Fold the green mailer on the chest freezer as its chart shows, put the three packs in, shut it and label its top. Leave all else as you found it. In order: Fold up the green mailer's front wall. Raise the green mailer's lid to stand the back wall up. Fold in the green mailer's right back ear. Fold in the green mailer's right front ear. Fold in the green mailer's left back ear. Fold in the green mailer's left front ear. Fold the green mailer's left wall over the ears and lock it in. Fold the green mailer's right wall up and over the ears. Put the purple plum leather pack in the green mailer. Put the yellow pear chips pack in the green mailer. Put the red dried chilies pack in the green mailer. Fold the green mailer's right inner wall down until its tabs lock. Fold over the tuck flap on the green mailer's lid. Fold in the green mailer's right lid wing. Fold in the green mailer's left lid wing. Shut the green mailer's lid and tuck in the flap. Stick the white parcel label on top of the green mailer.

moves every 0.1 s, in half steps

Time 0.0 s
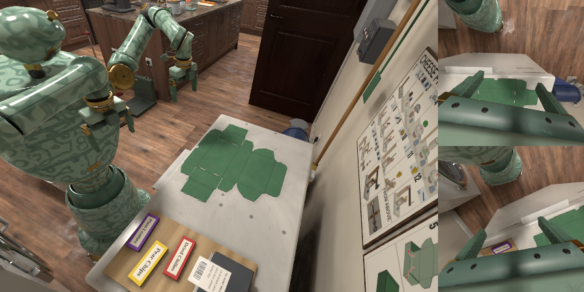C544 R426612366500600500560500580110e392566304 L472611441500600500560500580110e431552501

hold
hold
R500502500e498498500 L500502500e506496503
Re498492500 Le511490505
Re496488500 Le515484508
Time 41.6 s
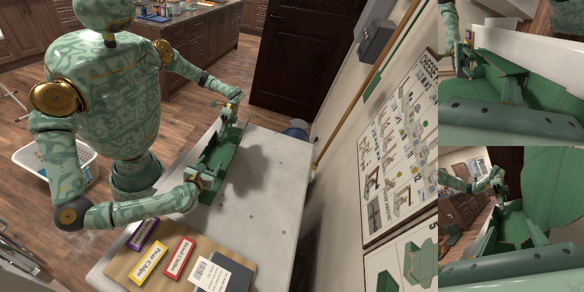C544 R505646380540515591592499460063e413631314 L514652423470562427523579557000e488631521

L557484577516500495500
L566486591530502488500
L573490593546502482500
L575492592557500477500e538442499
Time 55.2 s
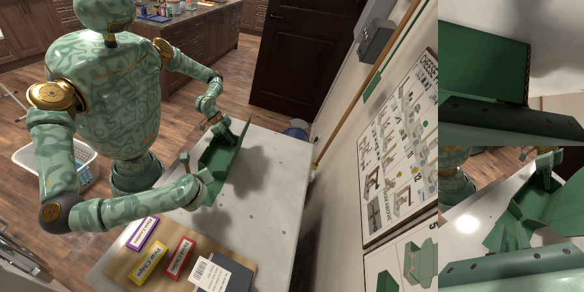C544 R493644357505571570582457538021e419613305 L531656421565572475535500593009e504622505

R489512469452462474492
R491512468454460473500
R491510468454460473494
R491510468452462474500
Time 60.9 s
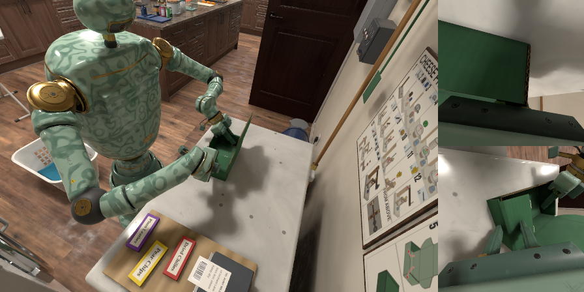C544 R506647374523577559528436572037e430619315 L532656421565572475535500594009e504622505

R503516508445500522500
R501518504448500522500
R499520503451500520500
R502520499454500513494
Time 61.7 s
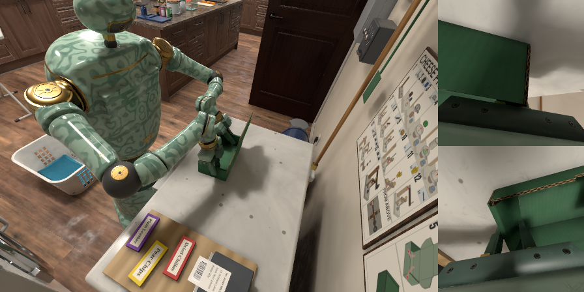C544 R509653373524597491537499593032e447606324 L532656421565572476535500594009e504622505

R531506485473500434500
R527504487477500439490
R513502487487500461500
R502504482495500484490
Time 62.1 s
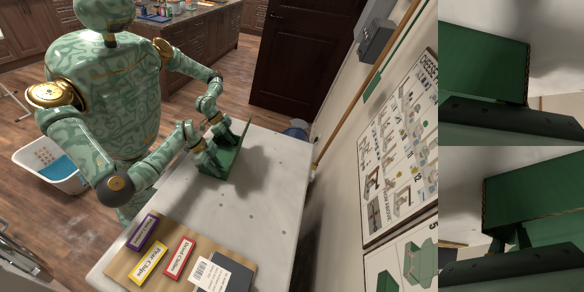C544 R514654370564573476536499593023e442614322 L532656421565572476535500594009e504622505

R502506484498502497486
R501508487
hold
hold
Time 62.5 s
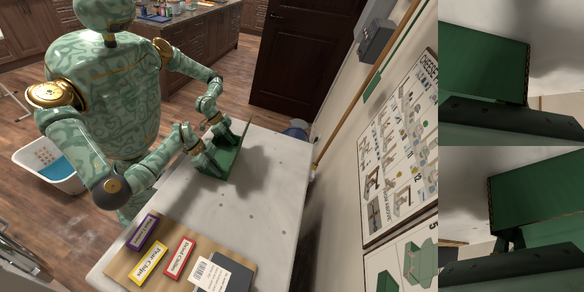C544 R514654369566571476536498593010e441614321 L532656421565572476534500594009e504622505

R501518494 L498508501500502500510
R501524494 L498508501500502500508
R501532494 L498512501
R501534494 L500516500
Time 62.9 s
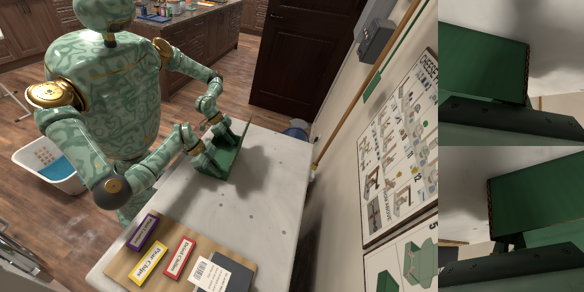C544 R514655369567570475536499593011e440615321 L532656421565572476534500594017e504622505

R501536494 L500520500
R501534494 L500522500
hold
hold
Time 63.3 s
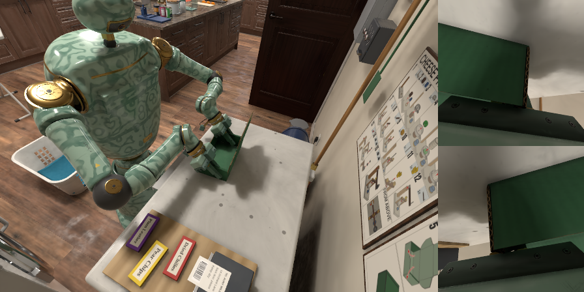C544 R514656369567570475536499593010e440616321 L531657421564573476535500594017e504622505

R501528494
hold
R501526494501500504518 L503518501498500494511
R501526494496500505500 L503520501502500492500
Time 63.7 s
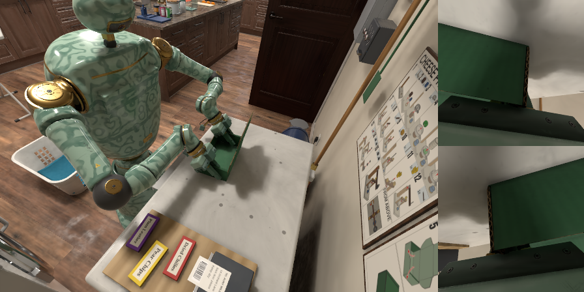C544 R514657369565572475536500593028e440616321 L531657421564573477535500594028e504622505

R502524492490502507500 L502522503508500490500
R501520490484502505500 L503522505512502490500
R502520489483500504500 L504522507514502488500
R503520491488500500500
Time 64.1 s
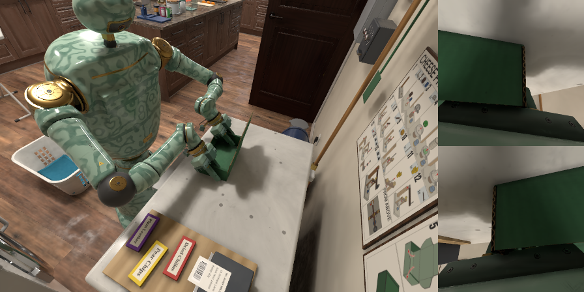C544 R513657368561573469536510593028e442615323 L532657422566573483535490593028e504623502

R503510493496500501507 L501514502501500494507e498502501
R499470498508502509500e506474491 L496472501499498510500e512480500
R494422502519502518506e510446482 L491424501496500524510e523456499
R480402499523494524500e502434470 L489396502491506527500
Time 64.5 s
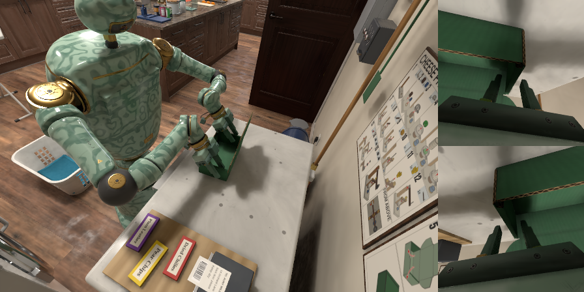C544 R513647368553581475536505593041e444610322 L531647422556581482536495593040e507619501

R465418487516484525500 L489406505489518524500
R452454467506468524500 L497438509481536515500
R439484447499454524505 L504464514473552503500
R430502436495446522500 L506476517466560496500
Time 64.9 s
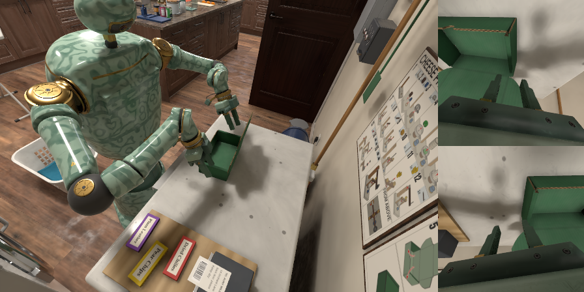C544 R501639360542590490510507599046e436601311 L530635424540580456561512578040e505612514

R427508433493444519500 L505480518463564491497
R428512430493444519500 L505482518465564490500
R430512433491446520505 L504482521465562490500
R433510434491448520500 L505482523466560491500e459494543
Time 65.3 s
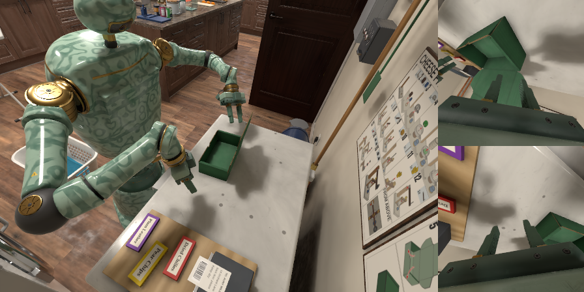C544 R487641345532595499469511594051e417601300 L531631428517562424590522538037e493607534

R432510432493448519503 L506482524467558490500e470520520
R429510432494446520500 L504482524466560489500e487538494
R426510427491444520500 L500482526465564490500
R425510425490444521500 L505482523464562492500
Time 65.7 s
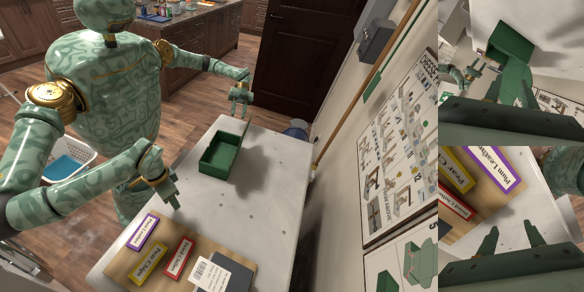C544 R473643332519598503437510577054e401599295 L532628433488544411598519496037e489613534

R425510425490444521505 L514486515467554493500
R425510425491442520500 L534492497472538494500
R426510424491442520500 L556502476480520499500
R444506443494458516500 L551506472489506502500
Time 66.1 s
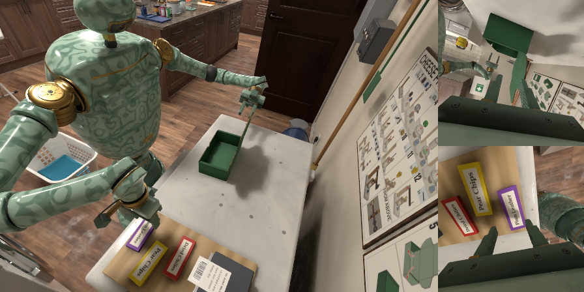C544 R456645314502600501408501540059e387595294 L541626433464524410593511465037e498621519

R474504474
R492500495499496503500 L502502496
hold
L499500498
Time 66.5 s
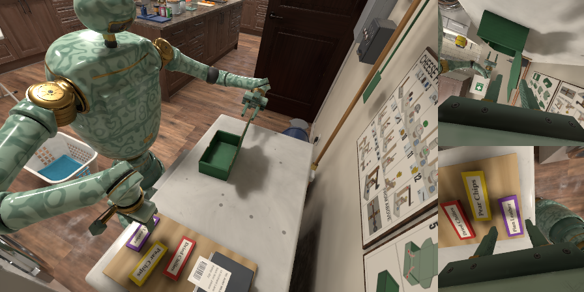C544 R454646313500600501407499536059e385595294 L543626432464524410593512466037e499621515

hold
R500506500
R497534502
R493558504500502500500
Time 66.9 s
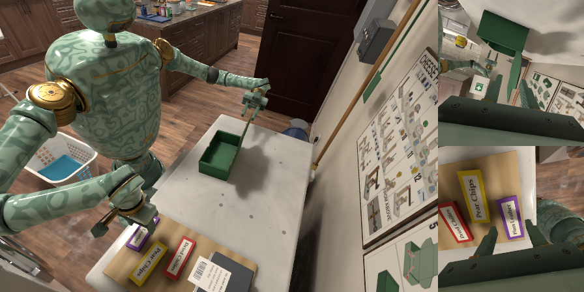C544 R454651313499600501407499536059e385596294 L543626432464524410593512466037e500621515

R495558503
R497542502
R498522501
hold
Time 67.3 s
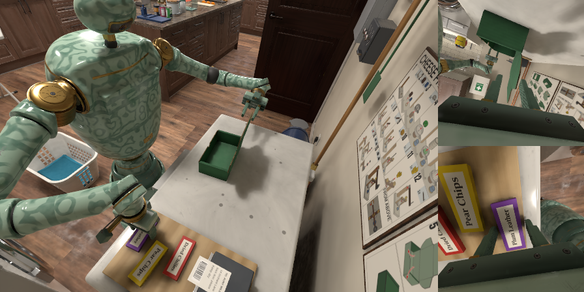C544 R453658313499600501407499537059e384599294 L543626432464524410593512466037e500621515

hold
R500498500500500500483
hold
hold
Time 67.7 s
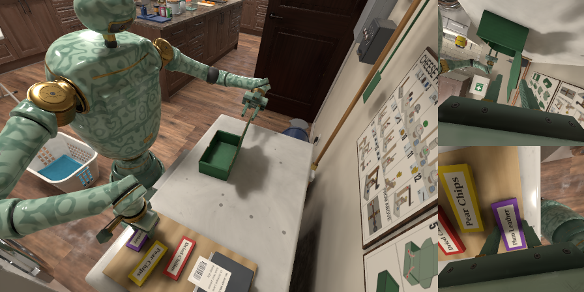C544 R453658313499600501407499537044e384599294 L543626432464524410593512466037e500621515

hold
R498496501
R498484501499500498497
R500470500
R500458500500500500500
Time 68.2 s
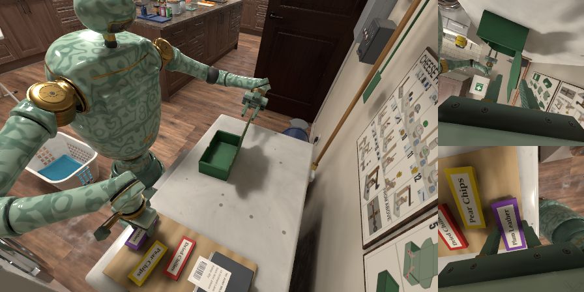C544 R453654313500600500407500537044e384598294 L543626432464524410593512466037e500621515

R500458500
R498474501
hold
hold
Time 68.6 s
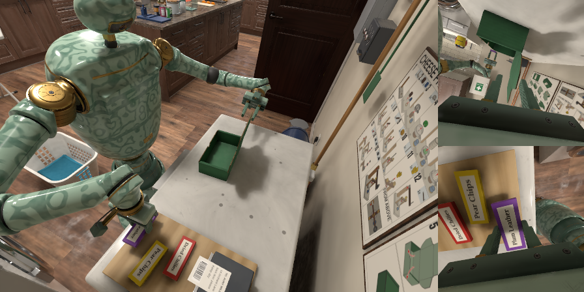C544 R453649313500600500407500537044e384596294 L543626432464524410593512466037e500621515

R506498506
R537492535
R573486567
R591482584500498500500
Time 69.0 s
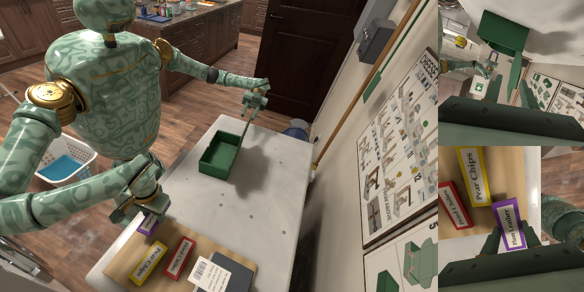C544 R464648323500600500407500537044e394598294 L543626432464524410593512466037e500621515

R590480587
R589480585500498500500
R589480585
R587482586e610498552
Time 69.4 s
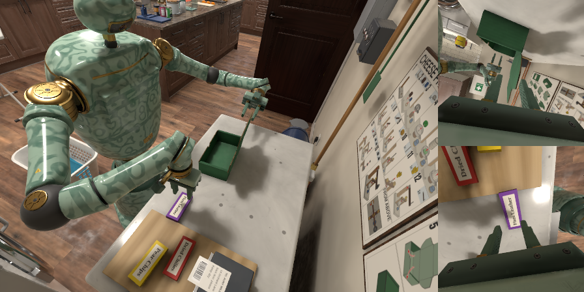C544 R481644339499600500406499535041e421599301 L543626432464524410593512466037e500621515

R581484583e599498557 Le498506494
R548490552
hold
hold
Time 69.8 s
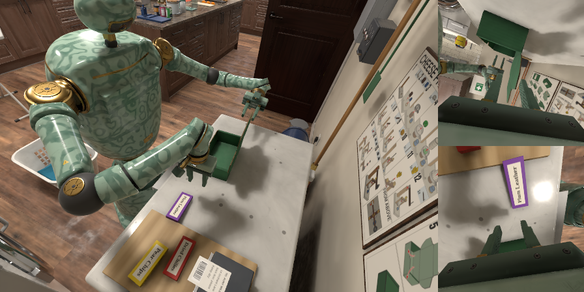C544 R492642350499600500406499535041e434598309 L543626432464524410593512466037e499622515

R476518478494500502509
R457536459489502505518
R446542450488502503500
R446542450488502503503
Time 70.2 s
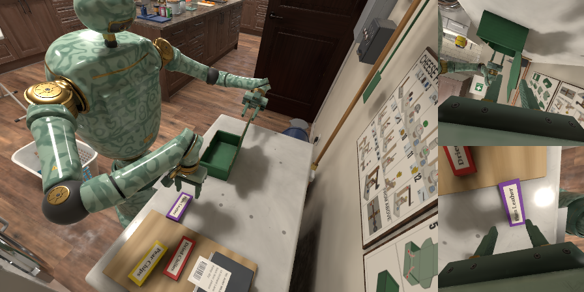C544 R485648343497600494407500536059e427600305 L543626432464524410593512466037e499622515

R458540461491500504500
R474538474494500502500
R486538485
R493534493498500501500
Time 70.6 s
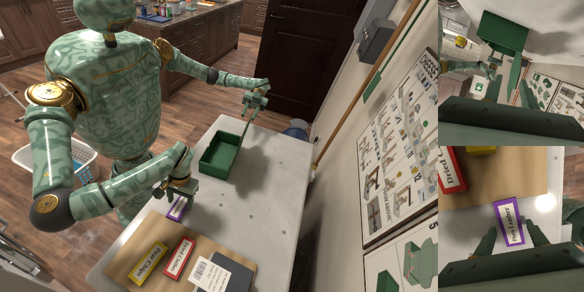C544 R478658336496599489407500537062e420604303 L543626432464524410593512466037e499622515

R498520497
hold
hold
R500498500500500500479
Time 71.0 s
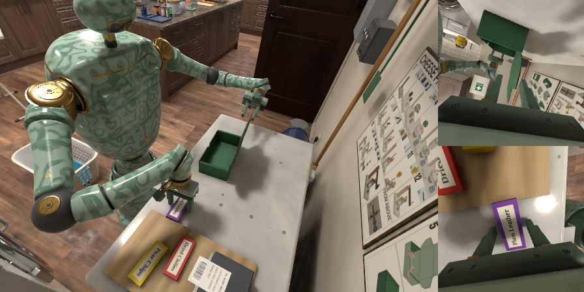C544 R478659336495599489407500536062e420606303 L543626432464524410593512466037e499622515

hold
hold
hold
R498496501
R498484501503500498500
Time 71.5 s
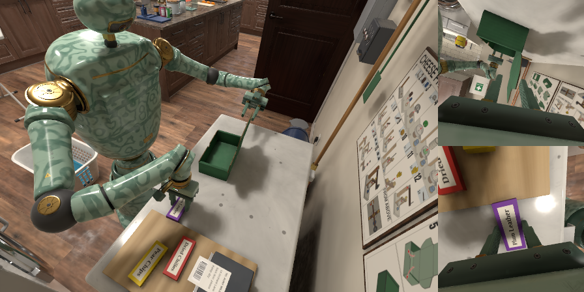C544 R478659336495599489407500536044e420606303 L543626432464524410593512466037e499622515

R500470500509500496500
R500460500514500493500
R498458501517500494500
R498472501511500495500
